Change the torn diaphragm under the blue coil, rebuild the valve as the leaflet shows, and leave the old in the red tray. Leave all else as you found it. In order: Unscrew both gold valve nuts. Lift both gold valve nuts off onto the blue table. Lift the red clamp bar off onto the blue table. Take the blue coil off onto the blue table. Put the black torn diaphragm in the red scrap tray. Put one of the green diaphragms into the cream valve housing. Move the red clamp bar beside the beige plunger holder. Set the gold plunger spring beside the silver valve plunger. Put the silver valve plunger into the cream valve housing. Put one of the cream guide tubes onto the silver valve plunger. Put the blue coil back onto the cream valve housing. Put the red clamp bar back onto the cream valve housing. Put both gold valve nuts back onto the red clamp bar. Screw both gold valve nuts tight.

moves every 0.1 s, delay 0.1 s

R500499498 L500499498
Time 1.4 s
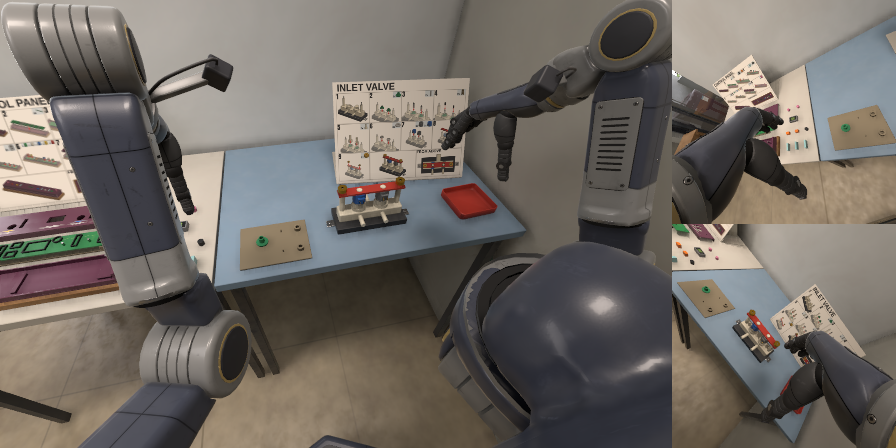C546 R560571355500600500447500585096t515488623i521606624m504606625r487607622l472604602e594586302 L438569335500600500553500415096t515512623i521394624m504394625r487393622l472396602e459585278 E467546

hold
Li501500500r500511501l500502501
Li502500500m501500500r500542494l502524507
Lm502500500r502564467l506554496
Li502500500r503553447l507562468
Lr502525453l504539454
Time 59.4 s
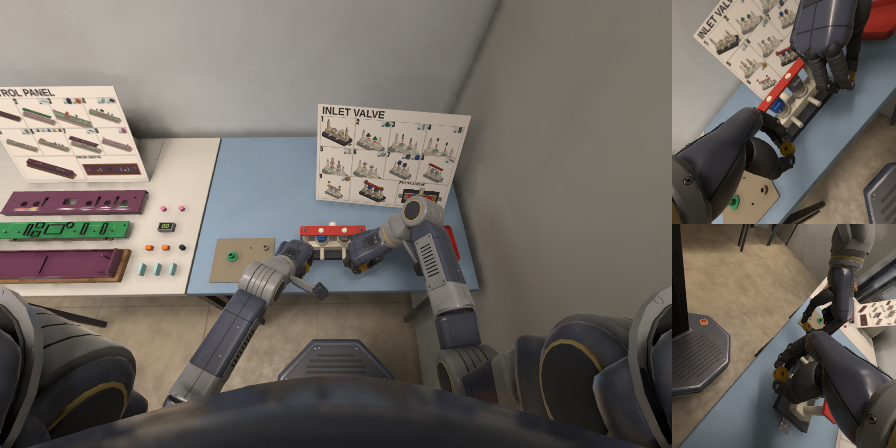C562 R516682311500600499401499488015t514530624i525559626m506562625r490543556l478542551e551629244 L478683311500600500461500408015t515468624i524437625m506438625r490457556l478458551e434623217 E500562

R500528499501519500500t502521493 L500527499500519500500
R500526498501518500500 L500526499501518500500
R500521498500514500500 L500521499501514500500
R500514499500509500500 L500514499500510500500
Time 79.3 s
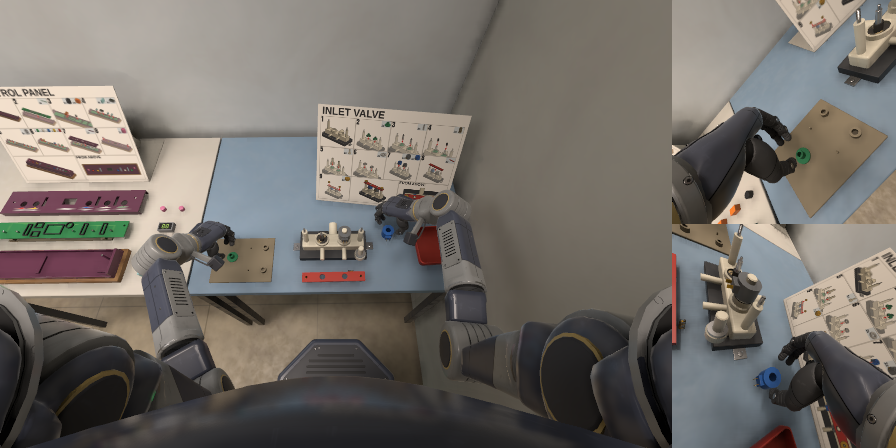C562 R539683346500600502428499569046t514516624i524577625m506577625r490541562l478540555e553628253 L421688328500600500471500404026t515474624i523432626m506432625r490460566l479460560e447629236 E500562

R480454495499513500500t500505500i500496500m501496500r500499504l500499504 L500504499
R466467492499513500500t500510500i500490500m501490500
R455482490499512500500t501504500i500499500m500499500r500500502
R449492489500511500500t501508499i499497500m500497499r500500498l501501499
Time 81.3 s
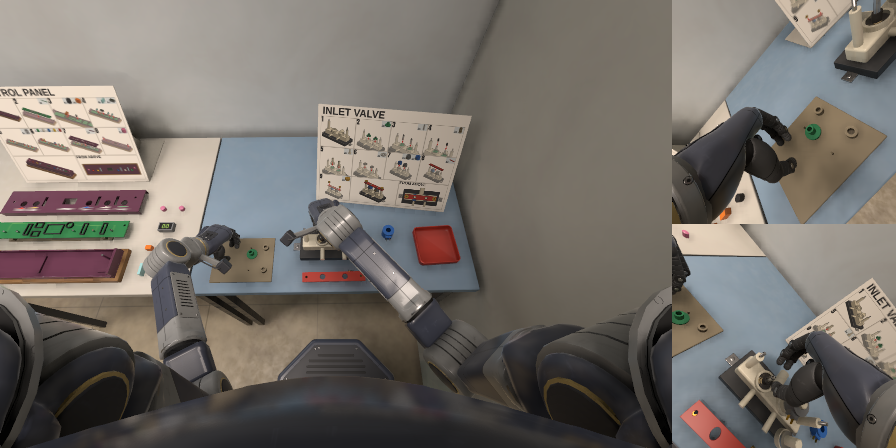C562 R489675337500600500471500596026t515526624i523567625m507567625r490540566l479539559e549628252 L426690329500600500471500404026t515474624i523432626m506432625r490460566l479460560e445629233 E500562

R501522498500500501500 L527500503
R501518499 L516502501
R501510499 L509501501
hold
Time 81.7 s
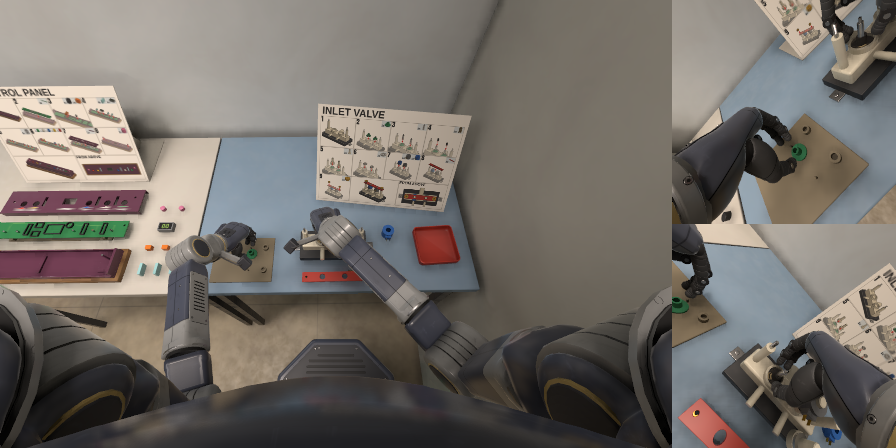C562 R489684336500600500471500596026t515526624i523567625m507567625r490540566l479539559e549628252 L436690330500600500471500404026t515474624i523432626m506432625r490460566l479460560e443628231 E500562

hold
Rt500503500i500497500m500496500
Rt500504500i500496500
Rm500495500
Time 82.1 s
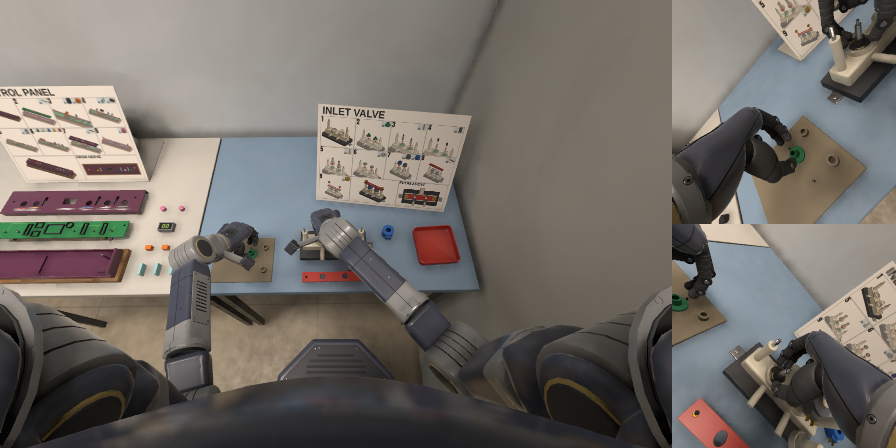C562 R489684336500600500471500596020t515529624i523564625m507564625r490540566l479539559e549629252 L436690330501600500471500404026t515474624i523432626m506432625r490460566l479460560e443628231 E500562

Rt500503500i500496500m500495500 L500500499
Rt500503500i500496500m500495500
Ri500496500m500495500
Rt500503500i500496500m500495500
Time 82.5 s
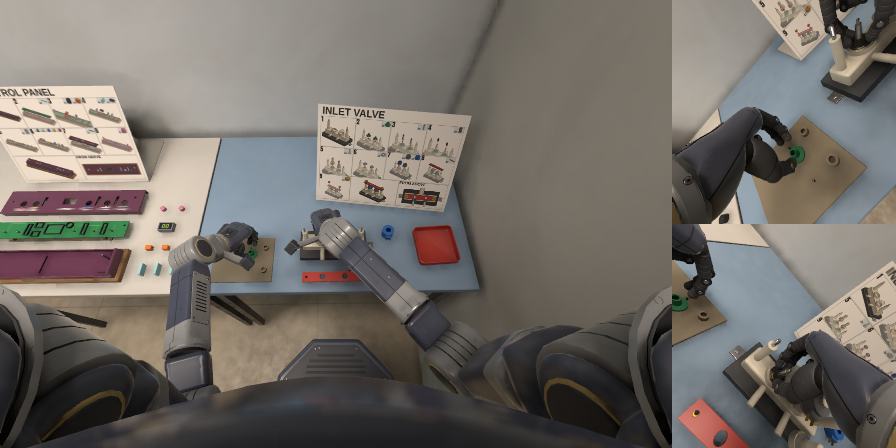C562 R489684336500600500471500596013t515532624i523560625m507559625r490540566l479539559e549629252 L436690330501600500471500404026t515474624i523432626m506432625r490460566l479460560e443628231 E500562

Rt500503500i500496500m500495500
Rt500503500i500496500m500495500
Rt500499500i500495500m499500500
Ri500495500
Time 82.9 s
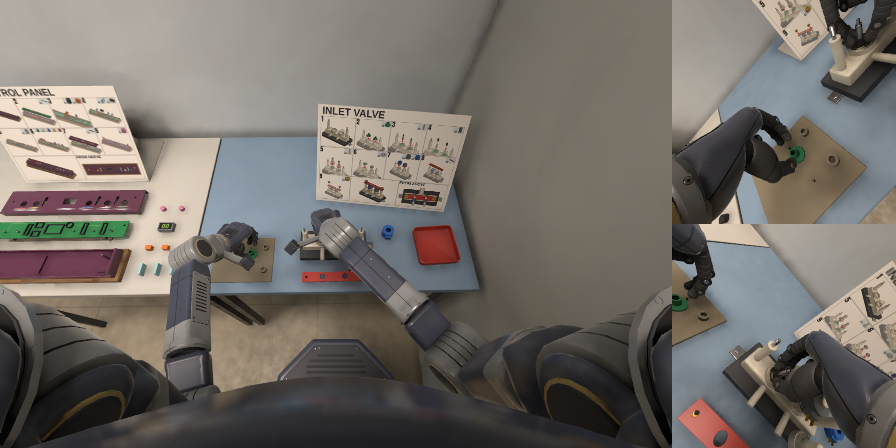C562 R489684336500600500471500596008t515532624i524556626m507555626r490540566l479539559e549629252 L436690330501600500471500404026t515474624i523432626m506432625r490460566l479460560e443628232 E500562

Rt500501500i500499500m500498499
Rt500507499i500499499m500496499
Rt501509498m500495499r500500497l500500497
R501499499t500508498
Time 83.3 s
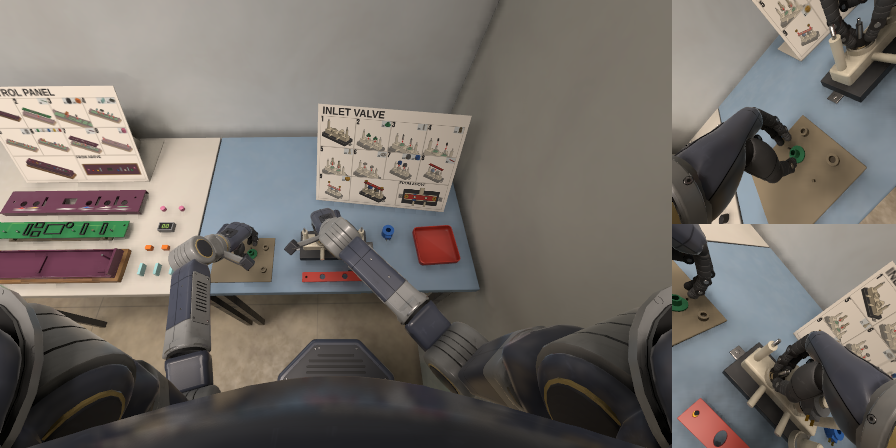C562 R489684336500600500471500596006t515533624i524555625m506554626r490540565l479539559e549629252 L436690330501600500471500404026t515474624i523432626m506432625r490460566l479460560e443628232 E500562

R501492499t500507498i499497499m500496498r500500497l501500497
R501483499t500507498m500495498r500500497l501501498
R503471499r500500497l501501498
R507463499l500501498
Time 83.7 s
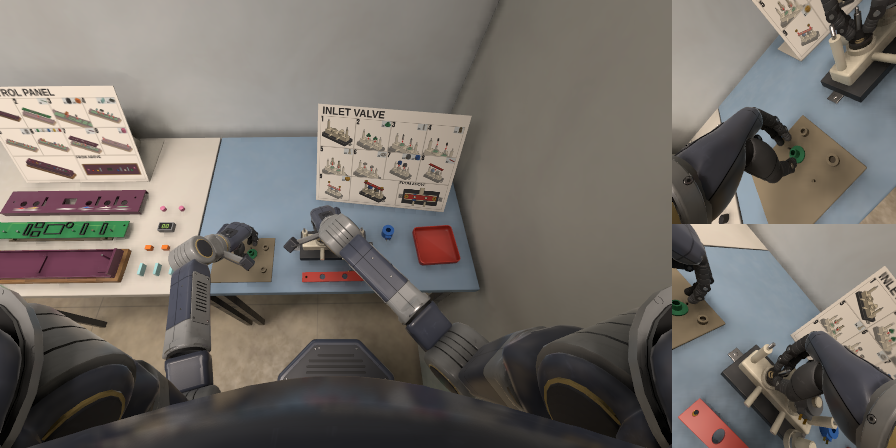C562 R490675336500600500471500596006t516534624i524555625m506554626r490540561l479540555e549629251 L436690330501600500471500404026t515474624i523432626m506432625r490460566l479460560e443628231 E500562

R519463499t500508498r500500497l500500498
R532469499t500509497i499496498m499495497l500500498
R543480499t500510497m499494497r500501497l500501498
R549491498i499495498l500501498
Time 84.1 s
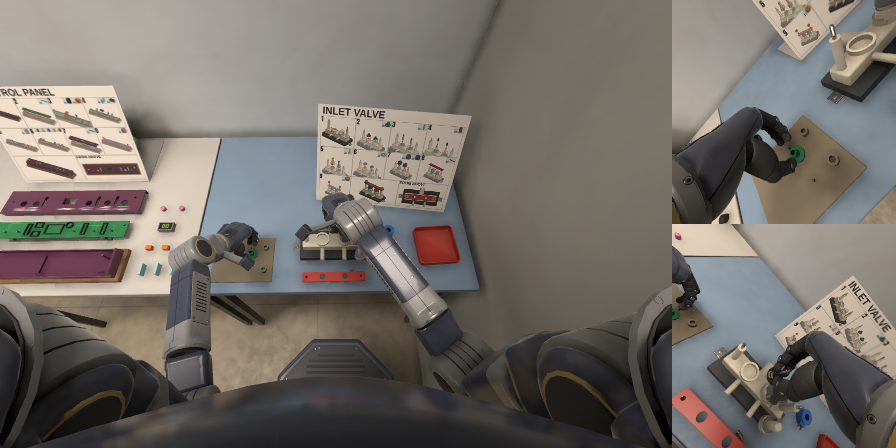C562 R502664336500600500471499596005t516534624i524555625m506554625r490540558l479540553e551629246 L436690330501600500471500404026t515474624i523432626m506432625r490460566l479460560e443628231 E500562

R551498498t500510497m500494497
R551500499r499501499l500501499
R550500499
R550500499
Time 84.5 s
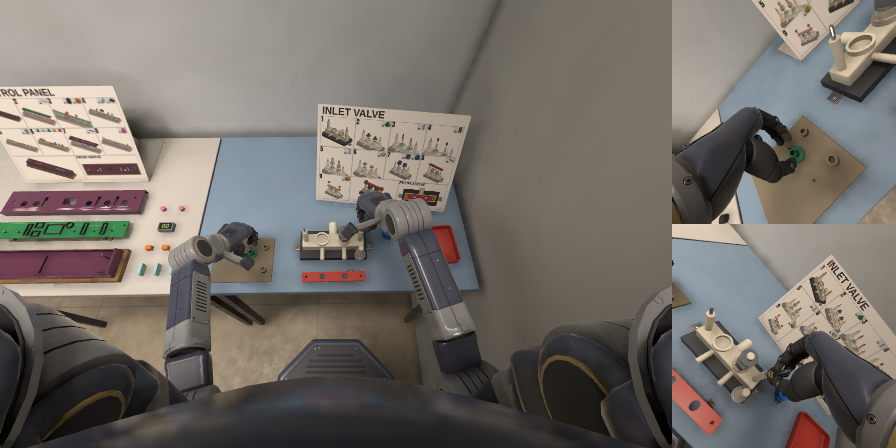C562 R524664335499600500471500596005t516534624i524555625m506554625r490542557l478542551e551629237 L436690330501600500471500404026t515474624i523432626m506432625r490460566l479460560e443628232 E500562

R551500499r500502499
R551499498
R550499498
R550500499
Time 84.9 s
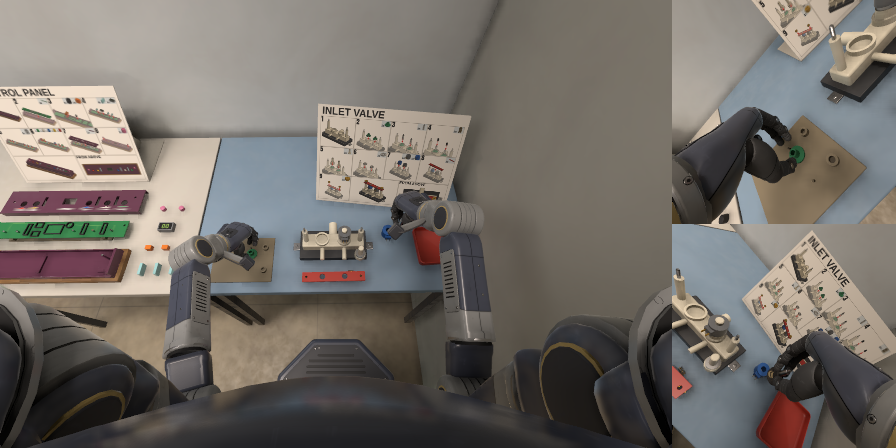C562 R546664335499600500471500596005t516534624i524555625m506554625r490543556l478542551e549629235 L436690330501600500471500404026t515474624i523432626m506432625r490460566l479460560e443628232 E500562

R550502499
R549506499
R542518498
R533530499500501499500
